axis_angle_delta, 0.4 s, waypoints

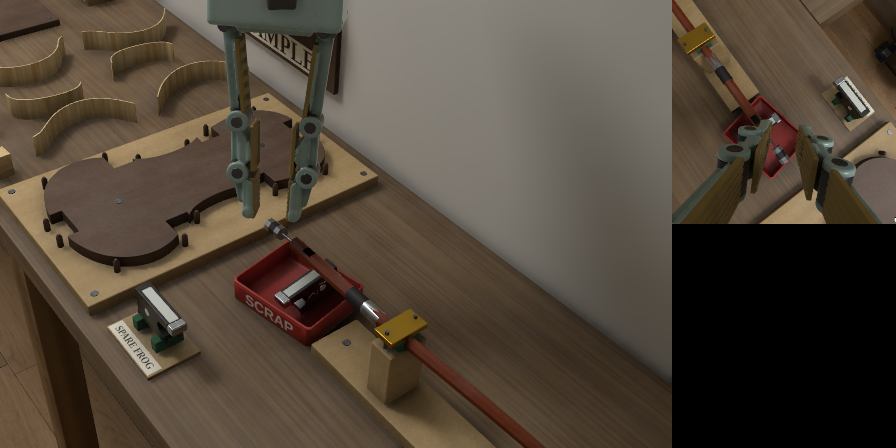R 943 -181 133, -20 -23 -95, -72 69 -2, 30. Camera 547 -731 657, 51 58 -64, 78 -62 5

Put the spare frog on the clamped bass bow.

position: -7.6 2.7 -2.7; rotation: -0.24 0.14 0.96 28.4
